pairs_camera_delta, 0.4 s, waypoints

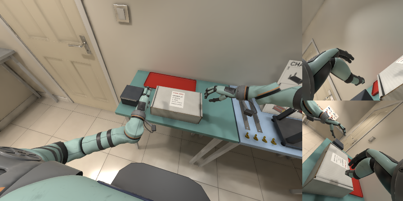R 279 -10 572, -34 39 86, -76 -65 0, 13, tips 13 26 105, 17 52 105, 3 52 105. L -10 -23 601, 24 -37 90, -9 91 40, 60, tips 12 -3 105, 18 -76 105, 3 -76 105. Base. Head 16 49. Camera 615, -1 -63 -78

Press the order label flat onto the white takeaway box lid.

done
